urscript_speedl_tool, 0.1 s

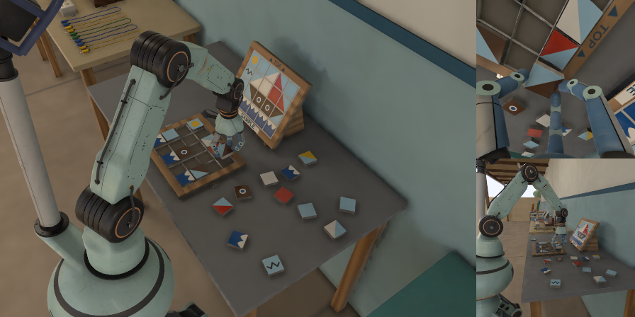R -20 1007 966, 2 100 -1, 82 -1 58, 37, tips 0 -53 146, 11 7 146, -11 7 147. Base. Camera 1074, 1 74 67, 100 -1 0

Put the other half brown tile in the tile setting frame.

speedl(in_tool([0.219, -0.147, -0.006, 0.03, 0.00, 0.05]), a=5)
rq_move(215)
set_thumb([0.000, 0.000, 0.000])
set_index([0.000, 0.000, 0.000])
set_middle([0.000, 0.000, 0.000])
set_base([0.000, 0.000, 0.00])
